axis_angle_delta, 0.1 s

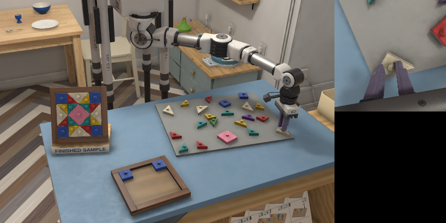R 821 389 42, 0 0 -100, -98 21 0, 20. Base. Camera 1810 -553 936, -77 33 -54, 39 92 1

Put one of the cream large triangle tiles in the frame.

position: 0.0 0.0 -0.4
base: 0.0 0.0 0.0
